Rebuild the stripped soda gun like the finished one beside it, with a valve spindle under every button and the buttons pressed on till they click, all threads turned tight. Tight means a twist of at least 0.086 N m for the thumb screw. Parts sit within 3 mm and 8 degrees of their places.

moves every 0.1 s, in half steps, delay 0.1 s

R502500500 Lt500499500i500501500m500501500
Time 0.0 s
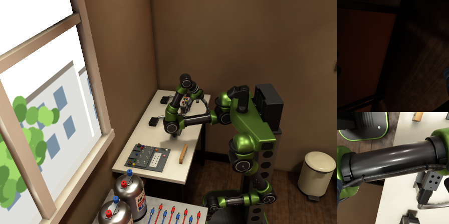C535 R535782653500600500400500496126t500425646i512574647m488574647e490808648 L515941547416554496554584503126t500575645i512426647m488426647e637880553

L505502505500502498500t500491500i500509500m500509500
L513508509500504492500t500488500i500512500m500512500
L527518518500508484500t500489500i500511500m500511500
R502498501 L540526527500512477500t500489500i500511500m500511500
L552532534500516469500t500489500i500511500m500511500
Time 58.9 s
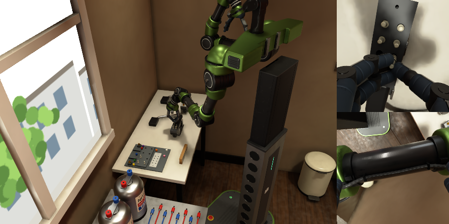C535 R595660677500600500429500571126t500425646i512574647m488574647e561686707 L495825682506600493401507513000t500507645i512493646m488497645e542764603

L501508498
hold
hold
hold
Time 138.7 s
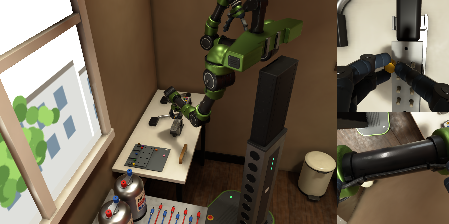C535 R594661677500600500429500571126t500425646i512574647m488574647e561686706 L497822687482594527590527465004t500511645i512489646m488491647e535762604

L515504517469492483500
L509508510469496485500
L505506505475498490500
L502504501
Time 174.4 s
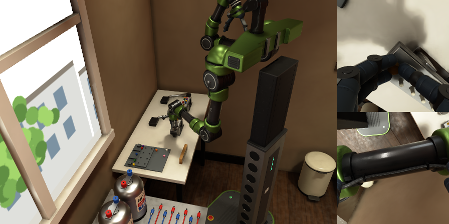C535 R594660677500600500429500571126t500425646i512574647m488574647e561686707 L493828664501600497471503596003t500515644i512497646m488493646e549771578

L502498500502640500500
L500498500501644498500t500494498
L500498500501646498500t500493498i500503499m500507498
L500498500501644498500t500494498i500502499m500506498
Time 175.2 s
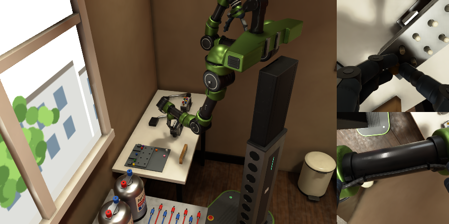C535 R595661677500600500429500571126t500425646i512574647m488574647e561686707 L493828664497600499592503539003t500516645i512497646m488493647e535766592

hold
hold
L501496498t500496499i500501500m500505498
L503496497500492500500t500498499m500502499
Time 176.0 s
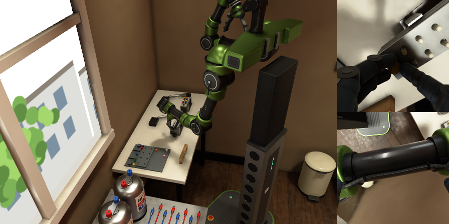C535 R594661677500600500429501571126t500425646i512574647m488574647e561686706 L493828664498600498580503560007t500517645i512496646m488491647e537767590

L504498499502356501500
L502500501502356501500t500502501i500502501m500505500
L502502501502358501500t500502501
L500502502502364501500i500503500m500506499
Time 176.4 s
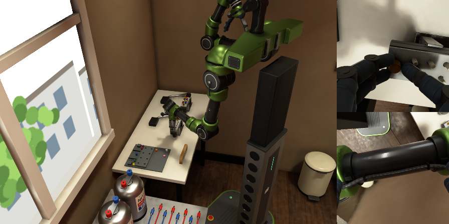C535 R595660677500600500429500571126t500425646i512574647m488574647e561686706 L493828663500600496511504599010t500520645i512494647m488491647e545770581

L501500504505402503500t500498500i500502499m500502499
L501500504t500495499i500504498m500504498
L502500501502480501500t500492497i500506497m500507496
L502500500500500500500i500506497
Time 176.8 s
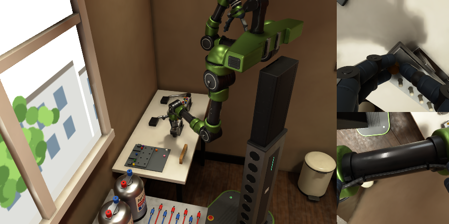C535 R595660677500600500429500571126t500425646i512574647m488574647e561686707 L493828664501600498461502592005t500516645i512496646m488492647e549771578

L502500500498538500500t500493497i500507497m500509496
L501498498498582500500t500494498
L501498498500618500500t500495498i500504498m500508497
L502498500501636498500t500496499i500502499m500506498
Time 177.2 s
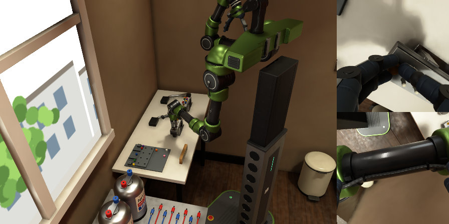C535 R594660677500600500429500571126t500425646i512574647m488574647e561686707 L493828664500600496485504599003t500515644i512498645m488493646e548771578

L502498500501642498500t500496499i500501500
L500498500501646498500t500495499
L500498500501646498500
L502498500501640498500t500495499m500504499
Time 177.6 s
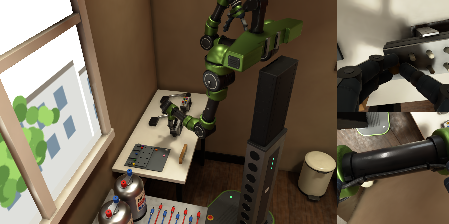C535 R594660677500600500429500571126t500425646i512574647m488574647e561686707 L493828664498600497561504579003t500516644i512498646m488493646e542769585

L504496499501606498500t500498499i500500499m500502499
L504496499501558498500t500501500i500499500m500499500
L504496499500488500500t500502500i500498500m500498500
L502494500500426500500t500504500i500497500m500497500
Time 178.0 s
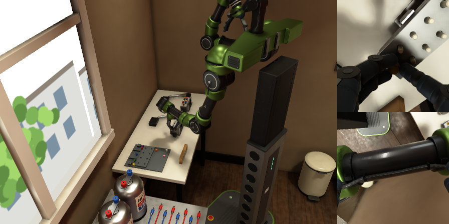C535 R594661677500600500429500571126t500425646i512574647m488574647e561686707 L493828664498600499593503537005t500517645i512497646m488492647e535766592

L501494498500384500500t500503500
L503494497500364500500t500501500m500499499
L502498500502356500500
L502500501502356501500t500501502i500498501m500503500
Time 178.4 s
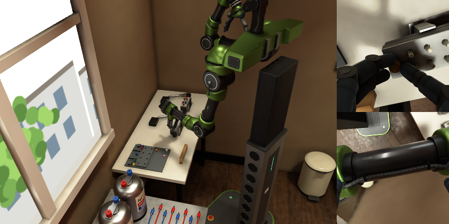C535 R595660677500600500429500571126t500425646i512574647m488574647e561685706 L493828664498600497562504578009t500518644i512495646m488490647e540769586

L502502501502358501500t500498501m500504500
L502502501502360501500t500497501m500504500
L502500501503392503500t500495500m500505500
L500500502t500499499i500502499m500502499
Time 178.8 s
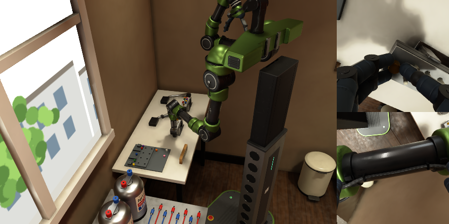C535 R595660677500600500429500571126t500425646i512574647m488574647e561686707 L494828664501600496477504597007t500516645i512493647m488492647e548771579

Lt500496498i500505498m500505498
L501500498t500494497i500507497m500506496
L501500498500530500500t500495498i500506498m500505497
L501500498500574500500i500504498
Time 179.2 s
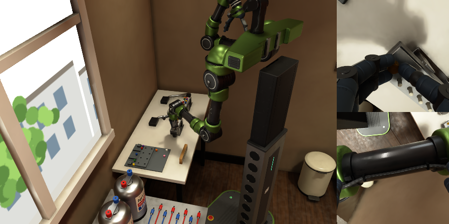C535 R594660677500600500429500571126t500425646i512574647m488574647e561686707 L494828664501600497460503592004t500515645i512494646m488493646e549771578

L500498498500612500500
L500498498502632500500
L500498500501642498500t500494498m500505498
L500498500501646498500t500493497i500504498
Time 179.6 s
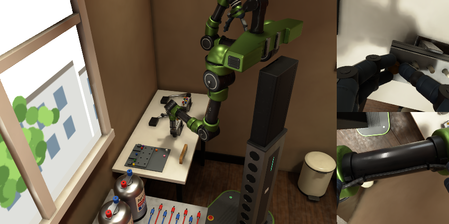C535 R595661677500600500429500571126t500425646i512574647m488574647e561686707 L493828664499600496519504598004t500516645i512495645m488494646e546770580

L498498500501646498500m500505498
L500498500501644498500
L500496500501614498500t500497499i500502499m500502499
L502494500501570498500t500500501i500499500m500499500
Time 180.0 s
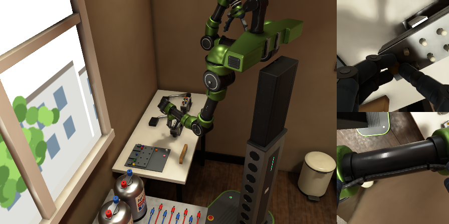C535 R595660677500600500429500571126t500425646i512574647m488574647e561686707 L493829664497600499585504553004t500515644i512496645m488494646e538768589

L502494500500504498500t500502500i500498500m500498500
L502492500500438500500t500503500i500497500m500497500
L502494500498390500500i500498500m500498500
L503494497500366500500t500501500
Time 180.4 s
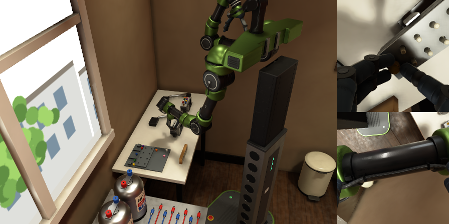C535 R594660677500600500429500571126t500425646i512574647m488574647e561686706 L493828664497600499584503554009t500518645i512493645m488491646e536767591

L504498499502358500500
L504500499502356500500t500502501i500498501
L502502500502358500500t500498501i500502501m500504500
L502502500502360501500t500497501m500504501
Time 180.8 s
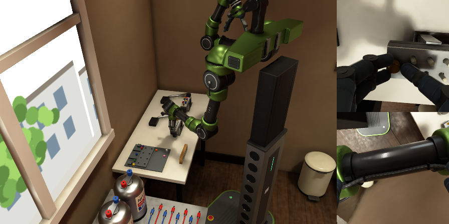C535 R595660677500600500429500571126t500425646i512574647m488574647e561686706 L493828664500600496519504598011t500519645i512492646m488491646e544770582

L502502501502386501500t500496500i500504500
L502500501503428503500t500499499i500500499m500501499
Lt500496498i500502498m500504497
L502500500t500493497i500504498m500508496
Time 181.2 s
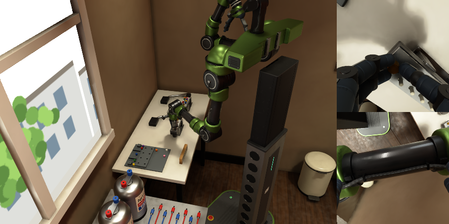C535 R595660677500600500429500571126t500425646i512574647m488574647e561686707 L494828664501600497462503592006t500516645i512494646m488491647e549771578

L501500498500522500500t500495498m500507497
L501498498500566500500t500496499i500503499
L501498498500606498500
L500498498502630500500t500495498i500503499
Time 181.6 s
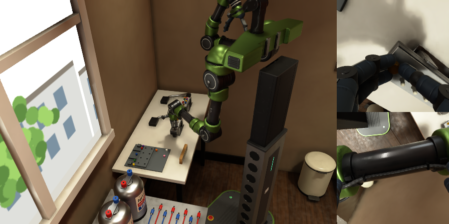C535 R594660677500600500429500571126t500425646i512574647m488574647e561686707 L494828664500600496478503598004t500515645i512495645m488493646e549771578

L500498500501640498500t500494498
L500498500502644500500
L500498500501646498500t500492497i500503499m500506497
L500498500501644498500i500504499
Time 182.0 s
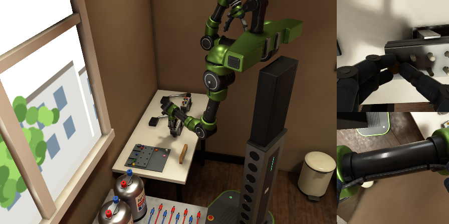C535 R594660677500600500429500571126t500425646i512574647m488574647e561686707 L493828664498600497554504584004t500516645i512495645m488494646e543770583

L500498500501624498500
L500498500501580498500
hold
hold
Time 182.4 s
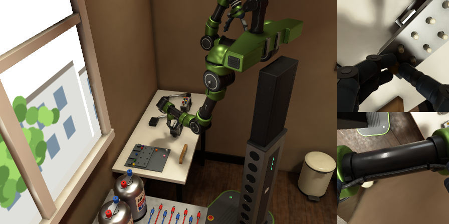C535 R594661677500600500429500571126t500425646i512574647m488574647e561686706 L493828664497600500593503537004t500515644i512496646m488494646e535766592

hold
hold
L502496500t500494498i500503499m500505498
L502494500500492500500t500498499i500501499m500502499
L502494500500454500500t500501500i500499500m500499500
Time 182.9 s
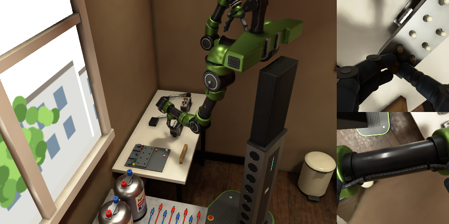C535 R595660677500600500429500571126t500425646i512574647m488574647e561686706 L493828664498600500594502534004t500515644i512496646m488494646e535766593

L502494500498410500500t500502500i500498500m500498500
L502494500500378500500t500503500i500497500m500498500
L503496497500362500500
L503498497502358500500m500500499
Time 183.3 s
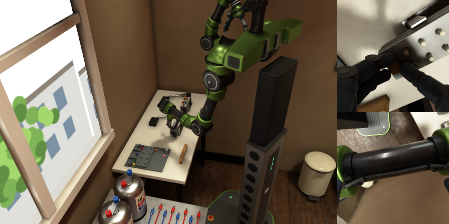C535 R594660677500600500429500571126t500425646i512574647m488574647e561686706 L493828664498600497574503567008t500517644i512494646m488491647e538768588

L504502499502356501500t500499501i500503501m500504500
L504502501502358501500i500503501
L502502501502364501500t500497501
L502500501504402501500t500501500i500501499m500501499
